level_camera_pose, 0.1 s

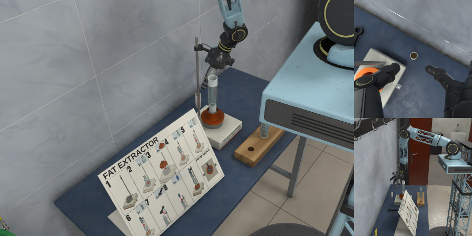R 72 863 1262, -41 90 11, 26 0 96, 59, tips 0 -42 175, 30 124 157, 0 40 178, -30 123 159. Camera 1033, -5 65 76, 100 7 0
R518716566459590511526500596059t500500500i500500500m500500500r500500500

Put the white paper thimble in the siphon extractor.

R512725568462591515535499594060i500499500m500501500r500502498
